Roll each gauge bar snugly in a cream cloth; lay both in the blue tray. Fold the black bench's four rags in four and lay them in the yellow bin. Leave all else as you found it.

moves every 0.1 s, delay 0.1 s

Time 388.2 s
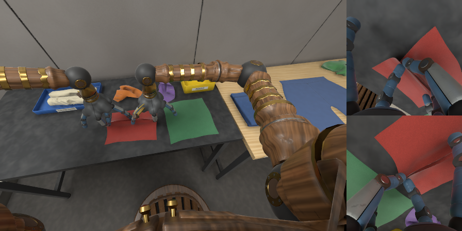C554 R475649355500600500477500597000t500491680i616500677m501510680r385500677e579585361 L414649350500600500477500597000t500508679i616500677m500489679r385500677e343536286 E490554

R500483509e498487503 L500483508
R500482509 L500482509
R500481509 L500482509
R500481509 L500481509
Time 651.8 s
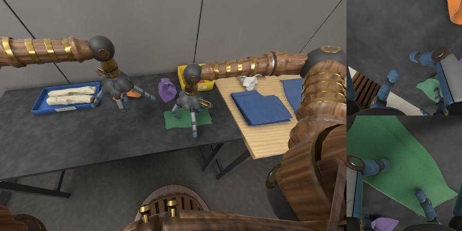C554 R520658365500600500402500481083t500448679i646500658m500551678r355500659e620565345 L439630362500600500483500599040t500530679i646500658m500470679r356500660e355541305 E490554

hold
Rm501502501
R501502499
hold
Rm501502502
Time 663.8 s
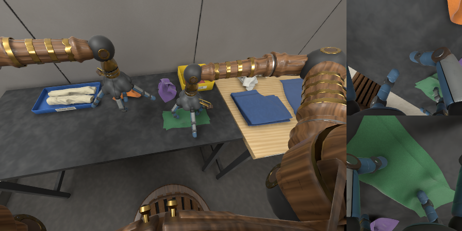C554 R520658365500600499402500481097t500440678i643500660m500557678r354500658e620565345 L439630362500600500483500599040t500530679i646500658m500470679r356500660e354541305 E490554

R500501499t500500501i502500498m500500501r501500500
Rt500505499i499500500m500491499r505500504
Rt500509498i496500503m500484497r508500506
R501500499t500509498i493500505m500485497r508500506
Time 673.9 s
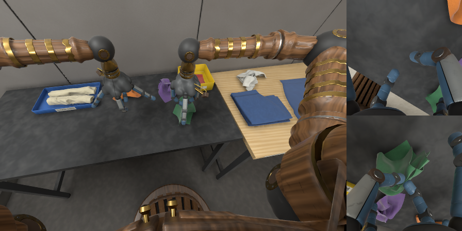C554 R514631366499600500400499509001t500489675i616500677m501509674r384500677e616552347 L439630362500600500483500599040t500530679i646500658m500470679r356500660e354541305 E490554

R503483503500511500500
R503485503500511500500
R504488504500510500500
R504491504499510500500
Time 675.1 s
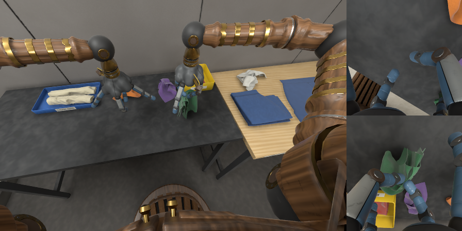C554 R517623371500600500417500555001t500489675i616500677m502509673r384500677e618546344 L439630362500600500483500599040t500530679i646500658m500470679r356500660e355541305 E490554

R502499502500510500500
R502498502500510500500e499497500
R502498502500511500500
R502498502500510500500
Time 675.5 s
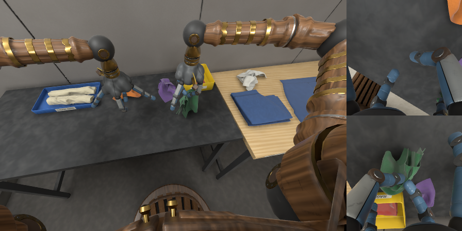C554 R518623372500600500426500567001t500489675i616500677m502509673r384500677e618545344 L439630362500600500483500599040t500530679i646500658m500470679r356500660e354541304 E490554

R502499502500508500500
R502499502500507500500
R502499501500505500500
R501499500500503500500
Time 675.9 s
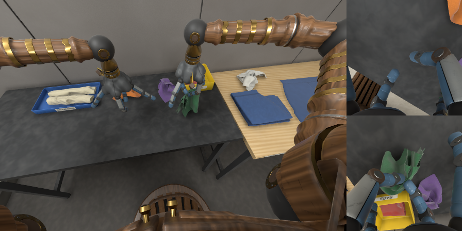C554 R519623373500600499434500575001t500489675i616500677m502509673r384500677e619544344 L439630362500600500483500599040t500530679i646500658m500470679r356500660e354541305 E490554

hold
hold
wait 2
R499495498 L498497498501500497500t500496500m500504500r498500498
R498490498 L496494497501500494500t500498499m500503499
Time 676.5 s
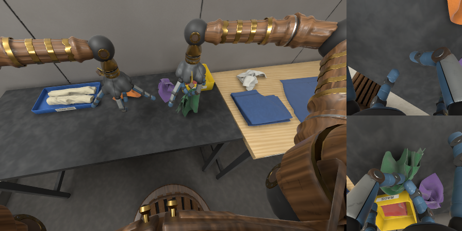C554 R519623373500600499436500577001t500489675i616500677m502509673r384500677e619544344 L439630362500600500483500599040t500530679i646500658m500470679r356500660e355541305 E490554

R496485497501499500500e497490500 L493492496502500490500t500494497i496500503m500509496r500500499
R496482497 L492490496502500487500t500499500i500500499m501500500r497500497
R495480496500498500500 L490489495502500486500t500497499i499500501m500505498r497500497
R495479497 L490488495503500485500t500494498i495500504m500509496r499500500
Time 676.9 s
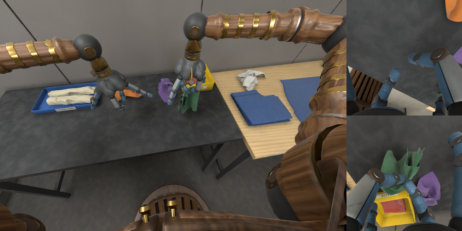C554 R518616373500600500435499576001t500489675i616500677m502509673r384500677e618539343 L437626361516599503484500599030t500525678i643500659m500476677r359500662e344547292 E490554

R496478497499498500500 L490488496503500484500t500500501i502500499m500499501r495500495
R495478497500498500500 L490489495502500484500t500501501i502500498m500498501r495500496
R495479496500498500500e492488501 L491489496503500484500t500497499i498500502m500503499r501500501
R495478496 L492489496503500484500t500501500i500500499m500498501r498500498
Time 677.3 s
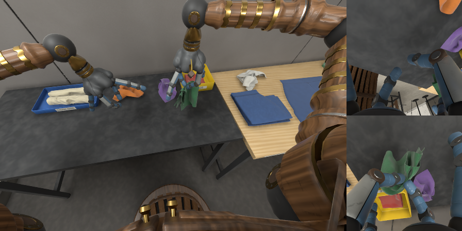C554 R515606372499600500432500574001t500489675i616500677m502509673r384500677e616535343 L433621360539592506484500599026t500523678i644500659m500478677r355500659e334560276 E490554

R495478496500498500500 L493489496502500485500t500498499i502500499m500503499r502500502
R494479497500498500500 L495489496502500485500t500495498i499500501m500507497r505500504
R493480497 L498490497503500484500i494500505r508500506
R491481496500499500500 L501491497503500484500t500505502i504500496m500494503r497500497
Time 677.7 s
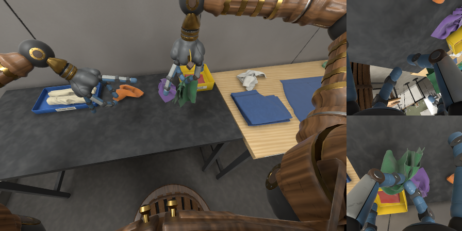C554 R512597371499600500431500572001t500489675i616500677m502509673r384500677e613530344 L431616359559580510484500599016t500519676i641500662m500483674r359500662e330575265 E490554

R489482495e487489503 L502492498503500484500t500507504r493500494
R487483495e485488504 L503494498502500485500
R486484494e484491505 L505494498502500485500
R485486494e484494506 L506494498503500484500m500499501
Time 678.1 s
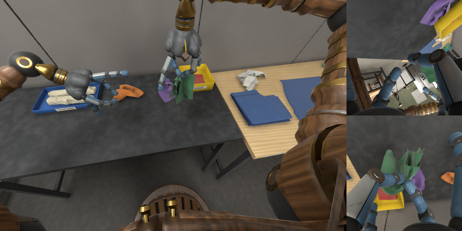C554 R507589369499600500430500571001t500489675i616500677m502509673r384500677e608525345 L432612358576563513484500599029t500524679i645500658m500476678r355500658e331591258 E490554

R484487495e483494506 L507494498503500484500
R484487494e482492505 L508494499502500484500
R484487494 L509494499502500485500
R484486494 L509494499503500485500
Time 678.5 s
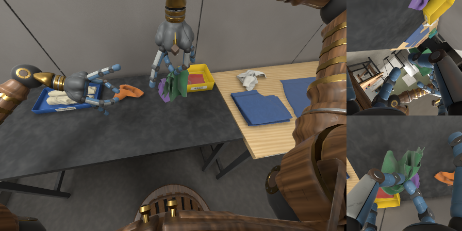C554 R500584367500600500430500571001t500489675i616500677m502509673r384500677e603522346 L435609358588545515484500599030t500525679i646500657m500475679r354500658e335604254 E490554

R484486494e482504510 L509495499503500484500
R485487494e482512513 L509495498503500484500
R487490495e484508510 L509495499502500487500
R490491496 L507496499501500490500
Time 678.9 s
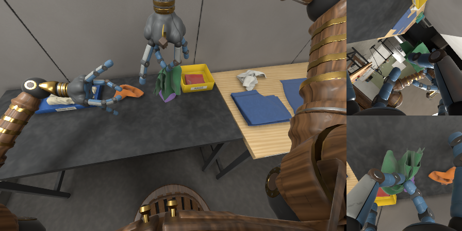C554 R493578365500600500430500571001t500489675i616500677m502509673r384500677e595523350 L439606358596522516484500599030t500525679i646500657m500475679r354500658e342621251 E490554

R493493496 L506497498501500492500
R496495497 L504498499501500494500
R498497498 L502498499
hold
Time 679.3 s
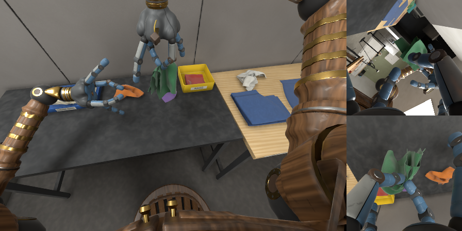C554 R489576364500600500430500571001t500489675i616500677m502509673r384500677e591522351 L441605358598509516484500599030t500525679i646500657m500475679r354500658e347629250 E490554

hold
hold
hold
L502499499
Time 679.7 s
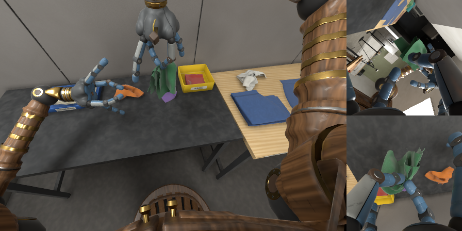C554 R488575364499600500430500571001t500489675i616500677m502509673r384500677e591522351 L441605358598509516484500599030t500525679i646500657m500475679r354500658e347630250 E490554

R503500498 L503499499
L504500499
hold
L501499499
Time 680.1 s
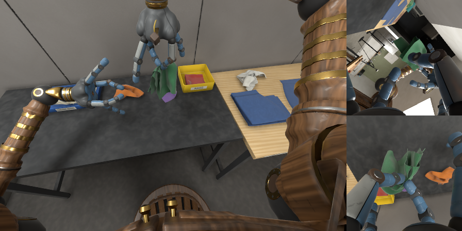C554 R489576364499600500430500571001t500489675i616500677m502509673r384500677e591522351 L442605358598509516484500599030t500525679i646500657m500475679r354500658e348630250 E490554

hold
hold
hold
hold
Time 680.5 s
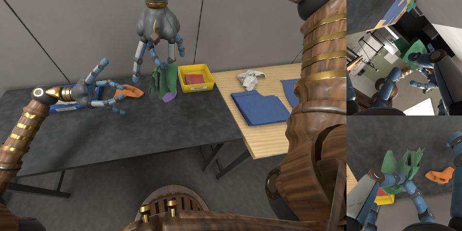C554 R489576364499600500430500571001t500489675i616500677m502509673r384500677e591522351 L442605358598509516484500599030t500525679i646500657m500475679r354500658e348630250 E490554

hold
hold
hold
hold
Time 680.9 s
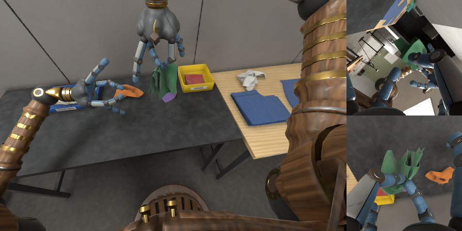C554 R489576364499600500430500571001t500489675i616500677m502509673r384500677e591522351 L442605358598509516484500599030t500525679i646500657m500475679r354500658e348630250 E490554

hold
R501499499500502500500 L505501499501499499500t500502500m500498500
R501499499500505500500 L509502498501498498500
R502499499500507500500 L513504498501498497500
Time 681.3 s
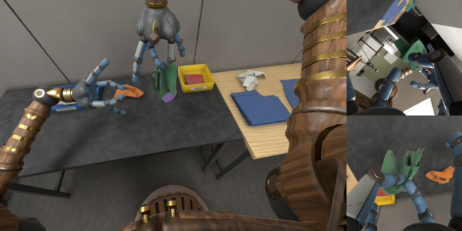C554 R488576364500600500432500573001t500489675i616500677m502509673r384500677e591522351 L443605358598508517483500599031t500526679i646500657m500475679r354500658e348631249 E490554

R502499499500510500500 L515505498501497496500
R502500499500511500500 L518506497501496495500
R502500499500512500500 L519506497502496495500
R502499499500512500500 L519507497502496495500
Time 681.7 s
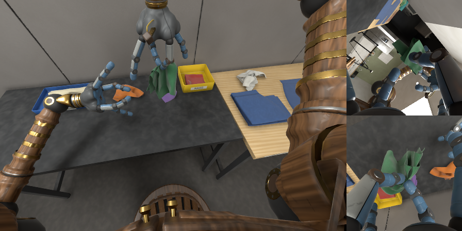C554 R489576364500600500446500584001t500489675i616500677m502509673r384500677e591520350 L450608357597500523477499597034t500527679i646500657m500474679r354500658e355640245 E490554

R501499499500512501500e499503501 L519507498501496495500
R501499499500512501500e499511505 L520507497501497495500
R502499499500512500500 L519507498502496496500
R502499499500512500500 L519507498502496496500
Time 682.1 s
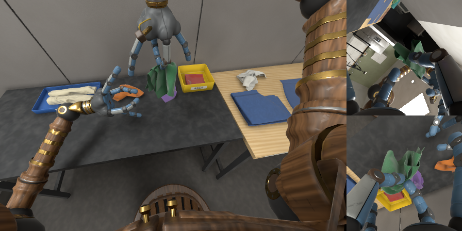C554 R489575364499600500460500592001t500489675i616500677m502509673r384500677e591521350 L457611357596493527473499596034t500527679i646500657m500474679r354500658e361647243 E490554

R501500498500512500500 L519507496501496495500e524520492
R501500499500512500500 L519507496501496495500
R501499499500512500500 L518508497502497495500
R501499499500511500500e499502501 L516506498501497496500
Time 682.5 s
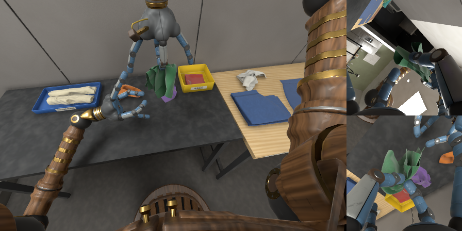C554 R489576364500600500481500598001t500489675i616500677m502509673r384500677e591519349 L466614356593483533466499594034t500527679i646500657m500474679r354500658e374657237 E490554

R501499499500509500500e499508504 L514505498501497497500
R501499499500506500500e499512506 L510503498
R501499499501504500500e499510505 L507502498500499499500
Re499508504
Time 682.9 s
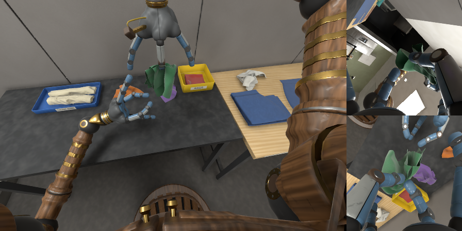C554 R489575364499600500491500600001t500489675i616500677m502509673r384500677e591521351 L470616356591480536464499593034t500527679i646500657m500474679r354500658e378660235 E490554

R500500498500500500500
hold
R501499499
hold
